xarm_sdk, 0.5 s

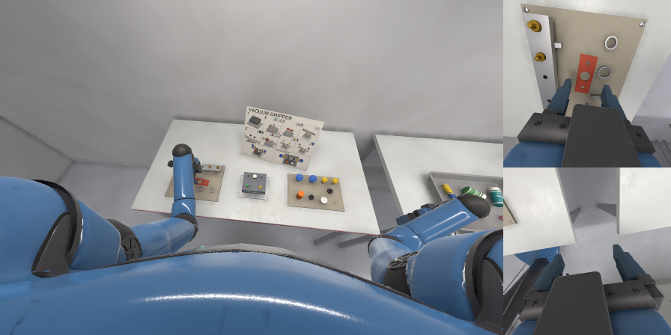R 336 -662 150, 0 0 -100, 0 -100 0, 94. L 491 345 82, 0 0 -100, -100 8 0, 58. Base. Head 6 59. Camera 98 7 894, 51 5 -86, 10 -99 0
right.set_servo_cartesian([335.9, -661.7, 149.8, -180.0, 0.0, 0.0])
right.set_gripper_position(850)
left.set_servo_cartesian([491.4, 344.8, 82.1, 179.9, -0.2, -94.8])
left.set_gripper_position(523)
base.move(0.0, 0.0, 0.0)
head.move(5.9, 59.2)

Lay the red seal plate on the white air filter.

right.set_servo_cartesian([336.0, -661.7, 149.8, -180.0, 0.0, 0.0])
left.set_servo_cartesian([495.6, 355.1, 47.1, 179.9, -0.1, -95.6])
left.set_gripper_position(450)
